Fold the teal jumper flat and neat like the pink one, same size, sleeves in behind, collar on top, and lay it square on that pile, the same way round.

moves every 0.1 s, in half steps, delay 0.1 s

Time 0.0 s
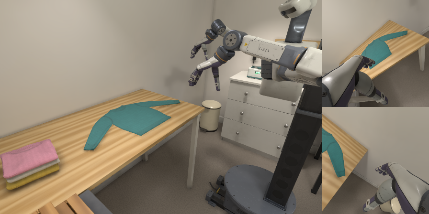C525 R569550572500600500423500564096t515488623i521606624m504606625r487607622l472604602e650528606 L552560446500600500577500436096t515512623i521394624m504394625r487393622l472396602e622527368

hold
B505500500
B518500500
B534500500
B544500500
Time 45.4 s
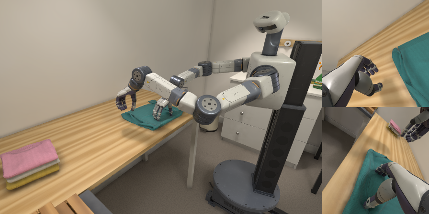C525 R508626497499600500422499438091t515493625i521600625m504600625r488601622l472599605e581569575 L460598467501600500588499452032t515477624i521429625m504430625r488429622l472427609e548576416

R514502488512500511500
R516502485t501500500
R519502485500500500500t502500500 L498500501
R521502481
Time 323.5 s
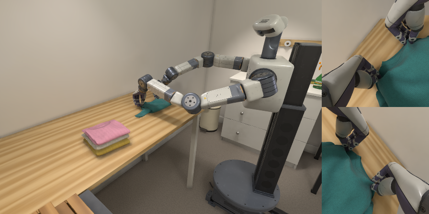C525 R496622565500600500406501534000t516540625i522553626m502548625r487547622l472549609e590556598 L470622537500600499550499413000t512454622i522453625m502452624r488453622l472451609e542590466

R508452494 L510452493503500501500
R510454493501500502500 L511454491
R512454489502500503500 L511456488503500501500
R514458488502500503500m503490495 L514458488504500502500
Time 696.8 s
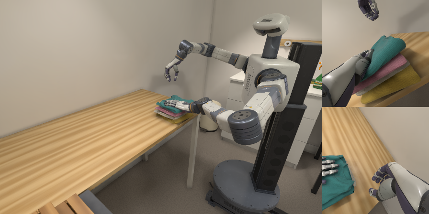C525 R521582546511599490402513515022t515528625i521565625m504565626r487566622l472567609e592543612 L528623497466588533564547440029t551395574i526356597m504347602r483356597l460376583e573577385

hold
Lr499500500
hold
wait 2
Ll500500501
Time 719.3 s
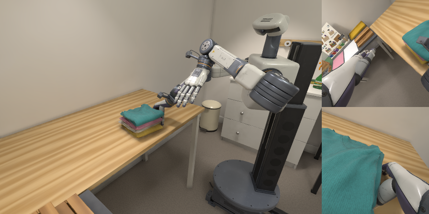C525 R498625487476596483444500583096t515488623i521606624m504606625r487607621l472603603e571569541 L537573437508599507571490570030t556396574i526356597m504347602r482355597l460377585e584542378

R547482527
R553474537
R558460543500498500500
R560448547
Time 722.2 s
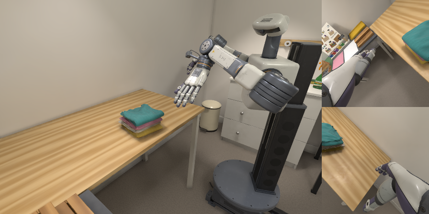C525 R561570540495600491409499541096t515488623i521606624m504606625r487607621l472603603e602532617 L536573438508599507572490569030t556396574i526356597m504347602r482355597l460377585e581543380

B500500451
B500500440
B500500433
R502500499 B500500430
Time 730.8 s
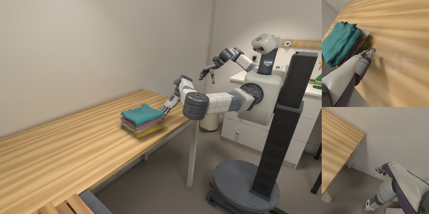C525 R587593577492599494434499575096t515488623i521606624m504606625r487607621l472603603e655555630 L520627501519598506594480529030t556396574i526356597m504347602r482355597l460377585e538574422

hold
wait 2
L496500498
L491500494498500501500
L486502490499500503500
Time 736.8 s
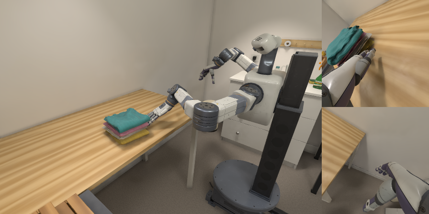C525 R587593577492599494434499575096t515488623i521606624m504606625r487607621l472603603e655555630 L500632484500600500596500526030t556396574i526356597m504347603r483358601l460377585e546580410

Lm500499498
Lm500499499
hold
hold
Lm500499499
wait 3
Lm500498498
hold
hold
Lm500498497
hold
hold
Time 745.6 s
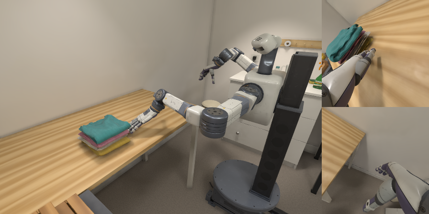C525 R588593577492599494434499575096t515488623i521606624m504606625r487607621l472603603e655555630 L480632464500600500596500526030t556396574i526356597m504347602r483355598l460377585e553583402

L478500478
L477500477
L476500478
L477500479r499499499
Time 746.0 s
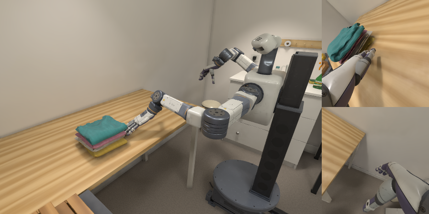C525 R587593577492599494434499575096t515488623i521606624m504606625r487607621l472603603e655555630 L475632459500600500597500526030t556396574i526356597m504347602r483356598l460377585e554583402

L475500481r499499498
L475502481
L476502482
L473500482
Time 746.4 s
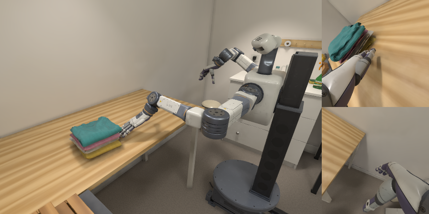C525 R588593577492599494434499575096t515488623i521606624m504606625r487607621l472603603e655555630 L470632455500600500597500526030t556396574i526356597m505347602r482355597l460377585e553583402

L473500482r500500501
L476500485r501500500
L478500488m499499499
L482500491
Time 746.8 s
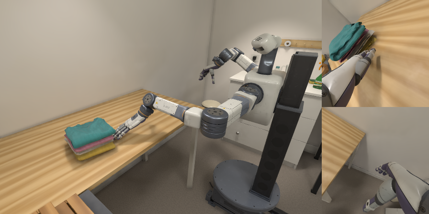C525 R588593577492599494434499575096t515488623i521606624m504606625r487607621l472603603e655555630 L465632451500600500597500526029t556396574i526356597m505348603r483355597l460377585e552583403

L486500493m499498498
L492500496r499500500
hold
Lm500498498
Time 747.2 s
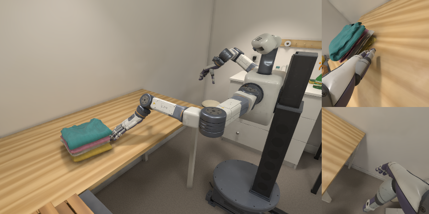C525 R587593577492599494434499575096t515488623i521606624m504606625r487607621l472603603e655555630 L462632450500600500597500526030t556396574i526356597m504347603r482355597l460377585e551582404

hold
Lm499499498
Lm499501500
Lm499500499
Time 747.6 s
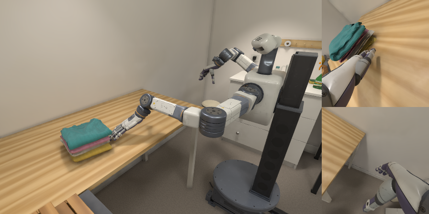C525 R587593577492599494434499575096t515488623i521606624m504606625r487607621l472603603e655555630 L462632450500600500597500526030t556396574i526356597m504347602r482355597l460377585e551582404

Lm500499498
Lm500499499
Lm501500501
hold
Lm501500500
Lm500500499
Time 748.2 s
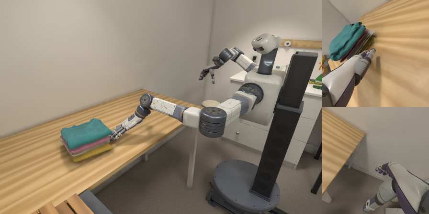C525 R587593577492599494434499575096t515488623i521606624m504606625r487607621l472603603e655555630 L462632450500600500597500526030t556396574i526356597m505347603r482355597l460377585e551582404

hold
hold
hold
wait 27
L493500497
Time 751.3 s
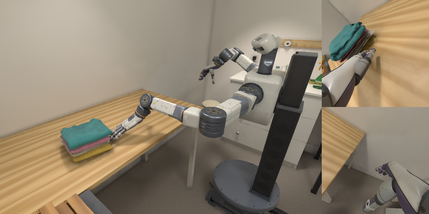C525 R587593577492599494434499575096t515488623i521606624m504606625r487607621l472603603e655555630 L462632450500600500597500526030t556396574i526356597m505347602r482355597l460377585e551582404

L486500493
L481500489m500501501
L477500487
L473500484m499500501
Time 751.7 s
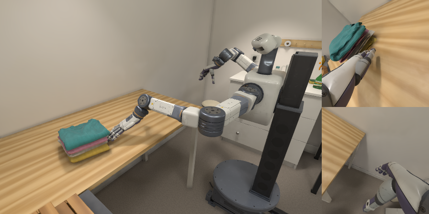C525 R588593577492599494434499575096t515488623i521606624m504606625r487607621l472603603e655555630 L458632448500600500597500526029t556396574i526356597m505348603r482355597l460377585e550582405

L469500482m499500501r501500501
L468500480m499499499r501500500
L470500479m499497497
L470500479
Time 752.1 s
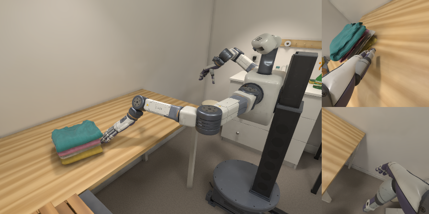C525 R587593577492599494434499575096t515488623i521606624m504606625r487607621l472603603e655555630 L452632444500600500597500526029t556396574i526356597m504349604r483356598l460377585e548582408

L470500479m499497496
L473500482m500499499
L476500482m500498498
L482500483m500498497
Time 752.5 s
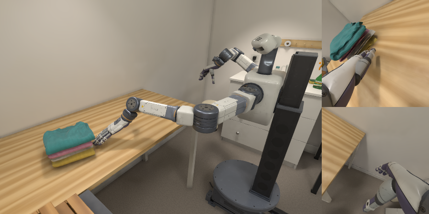C525 R587593577492599494434499575096t515488623i521606624m504606625r487607621l472603603e655555630 L446632440501600500597499526030t556396574i526356597m504347603r483356597l460377585e545582410

L485500488
Lm500502502
Lm499497496
Lm500499498
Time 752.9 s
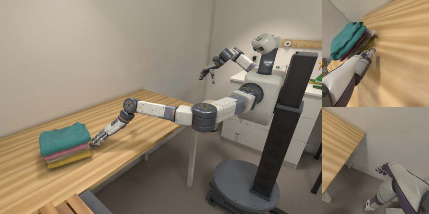C525 R587593577492599494434499575096t515488623i521606624m504606625r487607621l472603603e655555630 L444632438500600500597500526029t556396574i526356597m504348605r483356597l460377585e545582411

Lm500500499
hold
Lm500500499
Lm500495494
L500500500m500494493
Lm500494492
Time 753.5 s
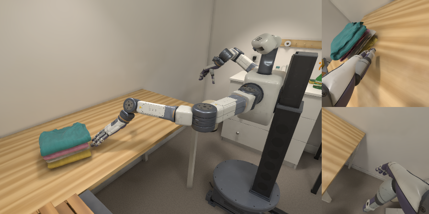C525 R587593577492599494434499575096t515488623i521606624m504606625r487607621l472603603e655555630 L444632438500600500597500526028t556396574i526356597m504350607r483356597l460377585e545582411

Lm500500499
Lm500500499
Lm500497496
Lm500496495
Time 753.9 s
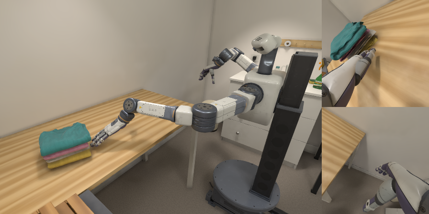C525 R587593577492599494434499575096t515488623i521606624m504606625r487607621l472603603e655555630 L444632438500600500597500526028t556396574i526356597m504350606r483356597l460377585e545582411

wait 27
L502500503
L504500509
L504500514
L505500518
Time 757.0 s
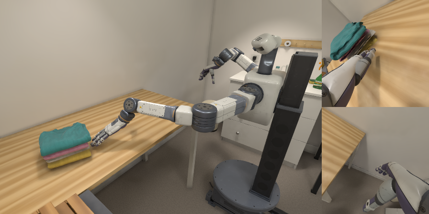C525 R587593577492599494434499575096t515488623i521606624m504606625r487607621l472603603e655555630 L445632439500600500597500526028t556396574i526356597m504350606r483356597l460377585e545582411

L498500523
L492500524
L488500522
L485500517
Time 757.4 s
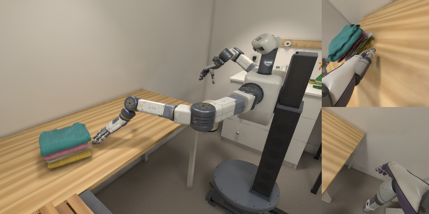C525 R587593577492599494434499575096t515488623i521606624m504606625r487607621l472603603e655555630 L444632444500600500597500526028t556396574i526356597m504350606r483356597l460377585e542581414

L481500503
L477500494
L477500487499500503500
L480500487
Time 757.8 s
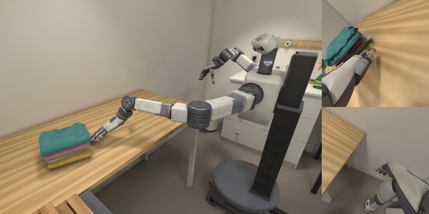C525 R587593577492599494434499575096t515488623i521606624m504606625r487607621l472603603e655555630 L440632444500600500597500526028t556396574i526356597m504350607r483356597l460377585e540581418

L478500486r499500501
L478500486
L480502484499500503500m500495494r499499500
L480502484m500496495r499500500e493492514
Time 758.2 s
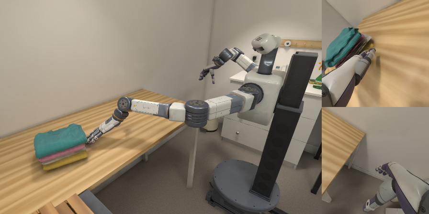C525 R587593577492599494434499575096t515488623i521606624m504606625r487607621l472603603e655555630 L435632441499600500597501526028t556396574i526356597m504350607r483356599l460377585e538582420

L480502484r500502502e491494516
L480500484499500503500m499497495r500500499
L482502483m499496494r500501500
L481502482m499496493r500496495
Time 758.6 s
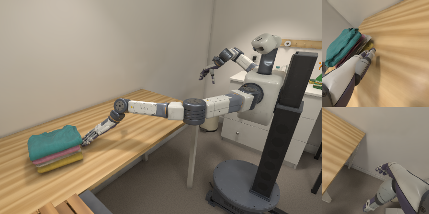C525 R588593577492599494434499575096t515488623i521606624m504606625r487607621l472603603e655555630 L431632438497600499597503526028t556396574i526356597m505350606r482359602l460377585e536581424

L482502483499500503500m499495493
L485502484m499495492
L488502486m499495492
L492502491m499495492
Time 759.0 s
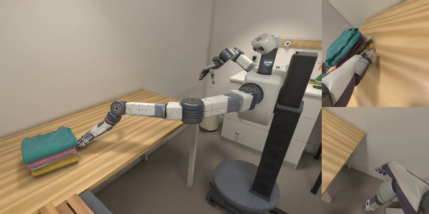C525 R587593577492599494434499575096t515488623i521606624m504606625r487607621l472603603e655555630 L427632434496600499597504525029t556396574i526356597m505348604r483358601l460377585e535582427

L495500496m499495491
L498500497m499494490
Lm499494489
Lm499494489
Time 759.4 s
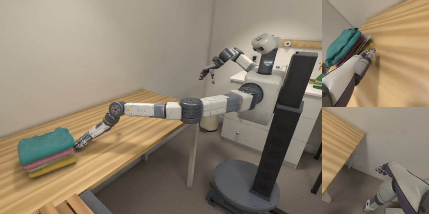C525 R587593577492599494434499575096t515488623i521606624m504606625r487607621l472603603e655555630 L427633433496600499597504525031t556396574i526356597m505345600r483358601l460377585e534582428

Lm499495489
Lm499499496
Lm499501500
Lm500503505r500501500
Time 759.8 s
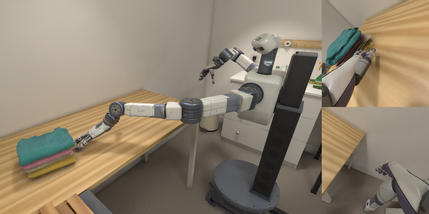C525 R587593577492599494434499575096t515488623i521606624m504606625r487607621l472603603e655555630 L427633433496600499597504526033t556396574i526356597m504340590r483358601l460377585e534582427

Lm501505509r500497496
Lm501505509
Lm500504507
hold
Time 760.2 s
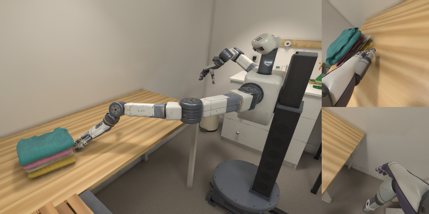C525 R587593577492599494434499575096t515488623i521606624m504606625r487607621l472603603e655555630 L427633433496600499597504526030t556396574i526356597m504345599r483358602l460377585e534582427

Lm500501502
hold
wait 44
L496502498499500503500
L493504493499500506500
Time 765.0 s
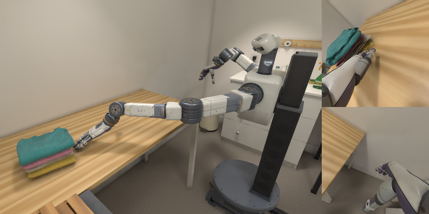C525 R587593577492599494434499575096t515488623i521606624m504606625r487607621l472603603e655555630 L426633433496600499597504526030t556396574i526356597m504347602r483358601l460377585e534582427

L491508489497500507500
L488510486497502507500
L486510486498502508500
L485510484498500511500m499499499
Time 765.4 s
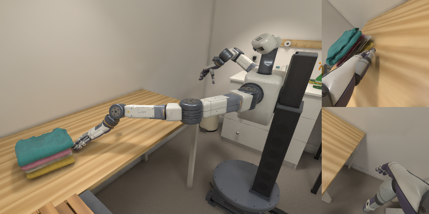C525 R588593577492599494434499575096t515488623i521606624m504606625r487607621l472603603e655555630 L424634431491600497597510524029t556396574i526356597m505347603r483358601l460377585e534583427

L483512482498500511500
L483512482498502511500
L482510483498502511500
L482510483498500511500m498499499
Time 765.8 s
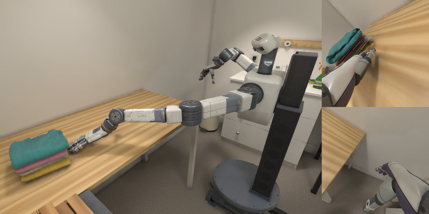C525 R587593577492599494434499575096t515488623i521606624m504606625r487607621l472603603e655555630 L420637427482598496596518523030t556396574i526356597m505347603r483358601l460377585e534586428

L482510483498500511500m498499498
L482510483498500511500
L480508484498500508500
L480508484498500508500m499499499
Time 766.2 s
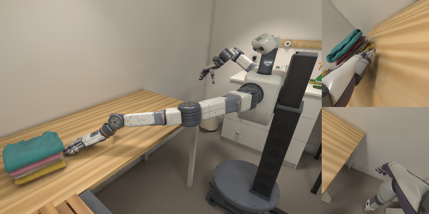C525 R588593577492599494434499575096t515488623i521606624m504606625r487607621l472603603e655555630 L416639424475597494594526522030t556396574i526356597m504347602r483358601l460377585e533588431

L483508485498500508500
L486506486498500508500m499499499
L488506489498500508500m499499500
L490504492
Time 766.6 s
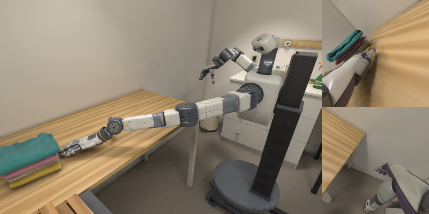C525 R587593577492599494434499575096t515488623i521606624m504606625r487607621l472603603e655555630 L412640421469595493592532521030t556396574i526356597m504347602r483358601l460377585e531591436

L495502496m499499499
hold
L499500498
Lm500498497
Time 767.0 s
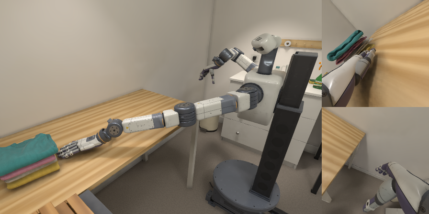C525 R587593577492599494434499575096t515488623i521606624m504606625r487607621l472603603e655555630 L411640420467594492592533521029t556396574i526356597m504348604r483358601l460377585e530593439

Lm500498498
Lm500498497
Lm500498497
Lm500498497
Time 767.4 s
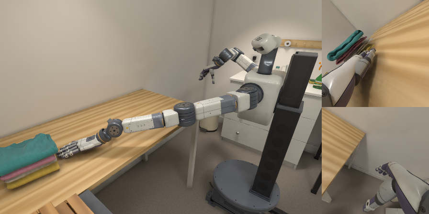C525 R587593577492599494434499575096t515488623i521606624m504606625r487607621l472603603e655555630 L411640420467594492592533521030t556396574i526356597m504347603r483358601l460377585e530593440

Lm500499497
hold
Lm500499498
Lm500500501
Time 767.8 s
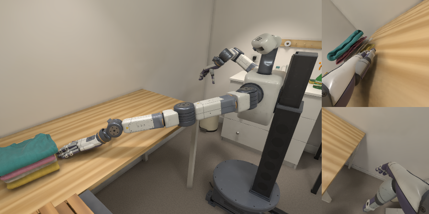C525 R587593577492599494434499575096t515488623i521606624m504606625r487607621l472603603e655555630 L411640420468594492592533522030t556396574i526356597m504346600r483358601l460377585e530593440

Lm500501502
hold
Lm500500501
Lr500501500
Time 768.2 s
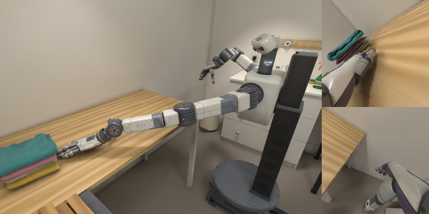C525 R587593577492599494434499575096t515488623i521606624m504606625r487607621l472603603e655555630 L411640420468594492592533522030t556396574i526356597m504347602r483358601l460377585e530593440

Lr499497496
Lm500499498
Lm500500499
Lm500499499
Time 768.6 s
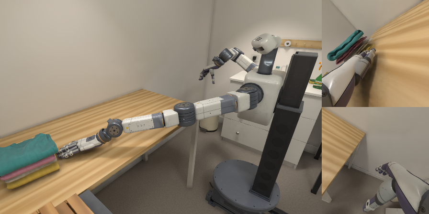C525 R587593577492599494434499575096t515488623i521606624m504606625r487607621l472603603e655555630 L411640420468594492592533522030t556396574i526356597m505347602r482358602l460377585e530593440

Lm499500500r500497496
Lm499500500
hold
hold
hold
Lm501500500
hold
hold
hold
Lm499500500
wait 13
L511496509501500497500
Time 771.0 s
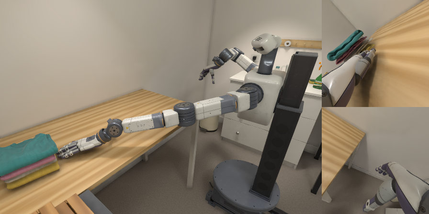C525 R587593577492599494434499575096t515488623i521606624m504606625r487607621l472603603e655555630 L411640420468594492592533522030t556396574i526356597m504347602r483358601l460377585e530593440

L522492519501500494500
L536486522502500492500
L540480528502500489500e526460442
L546470530504498488500e523466448
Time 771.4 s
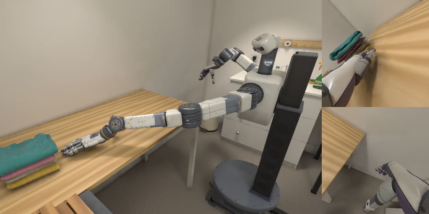C525 R587593577492599494434499575096t515488623i521606624m504606625r487607621l472603603e655555630 L418637424473596493593528522030t556396574i526356597m504347602r483358601l460377585e535586425

L549462530504498488500e525476455
L547452527504500488500
L544446523504500488500
L543442522503500486500
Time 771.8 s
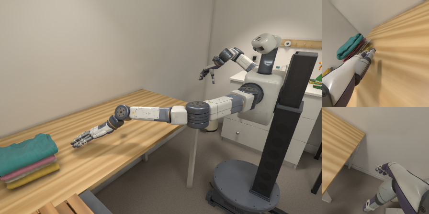C525 R587593577492599494434499575096t515488623i521606624m504606625r487607621l472603603e655554630 L428628430481598495595519524030t556396574i526356597m504347602r483358601l460377585e541581416

L543440522503500486500
L544440519502498489500
L543442517503498491500
L542444516503500491500
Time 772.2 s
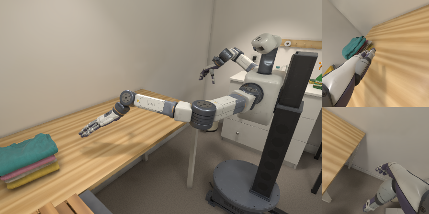C525 R587593577492599494434500575096t515488623i521606624m504606625r487607621l472603603e655554630 L438615435489599497596511525030t556396574i526356597m504347602r483358601l460377585e544579412

L542444516502500492500
L543444515500500493500
L544444512501500494500
L544440512501500494500
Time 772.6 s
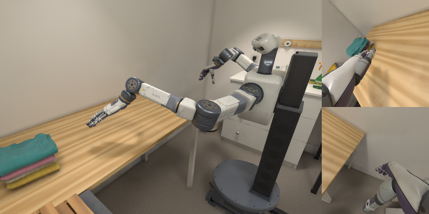C525 R587593577492599494434500575096t515488623i521606624m504606625r487607621l472603603e655554630 L448603438494600498597506525030t556396574i526356597m504347602r483358601l460377585e547578409

L541442511503498493500
L538446511503498493500
L533452507501500494500
L527462504499500496500
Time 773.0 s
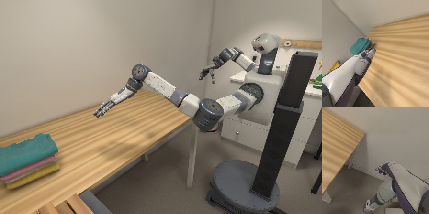C525 R587593577492599494434500575096t515488623i521606624m504606625r487607621l472603603e655554630 L456591440498600500596502526030t556396574i526356597m504347602r483358601l460377585e547576408

L519470504499500496500
L511484502
hold
hold
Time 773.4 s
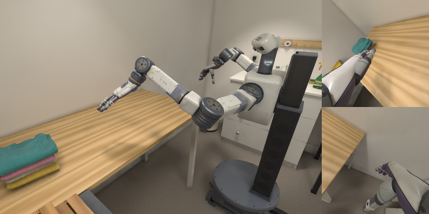C525 R587593577492599494434500575096t515488623i521606624m504606625r487607621l472603603e655554630 L459587440500600499596500526030t556396574i526356597m504347602r483358601l460377585e547576409

hold
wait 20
Lt501501500i500501501r500499498
Lt516514508i499507508m500504504
Lt523542526i497516515m500516513r501504503l501503503
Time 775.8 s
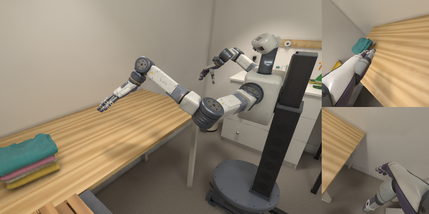C525 R587593577492599494434499575096t515488623i521606624m504606625r487607621l472603603e655554630 L459587440500600499596500526030t556397574i526357597m504347602r483359602l460377585e547576409

Lt506570542i495530523m500530518r503518512l505508509
Lt465588542i496530519m500532516r504526515l509514514
Lt444576525m500529510r503523512l510515513
Lt454543508i499510504m500518505r502514506l506510508
